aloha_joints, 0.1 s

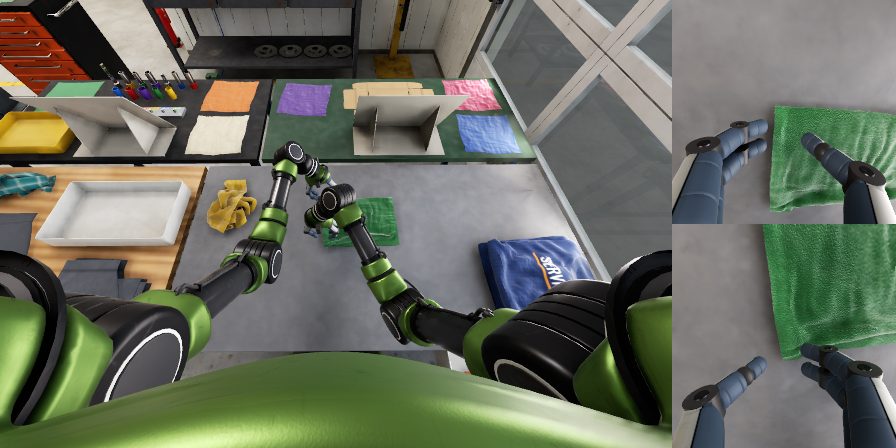R joints -29 10 99 31 -90 122, 461 46 872, 0 -8 -100, 4 -100 8, 36, tips 0 -27 145, 12 26 146, -12 26 147. L joints -8 28 70 45 -88 102, 635 51 873, 1 -11 -99, 5 -99 11, 36, tips 0 27 145, 12 -26 146, -12 -26 146. Torso joints 653. Base. Head 0 62. Camera 99 1 1639, 47 0 -88, 0 -100 0
[-0.136, 0.486, 1.216, 0.793, -1.527, 1.789, 0.29, 0.000, 0.027, 0.145, 0.012, -0.026, 0.146, -0.012, -0.026, 0.146, -0.512, 0.166, 1.721, 0.542, -1.571, 2.130, 0.29, 0.000, -0.027, 0.145, 0.012, 0.026, 0.146, -0.012, 0.026, 0.147, 0.653, 0.000, 0.000, 0.000, 0.000, 1.083]

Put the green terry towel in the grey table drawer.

[-0.141, 0.487, 1.153, 0.795, -1.476, 1.756, 0.29, 0.000, 0.027, 0.145, 0.012, -0.026, 0.146, -0.012, -0.026, 0.146, -0.504, 0.158, 1.673, 0.535, -1.545, 2.082, 0.29, 0.000, -0.027, 0.145, 0.012, 0.026, 0.146, -0.012, 0.026, 0.147, 0.653, 0.000, 0.000, 0.000, 0.002, 1.083]
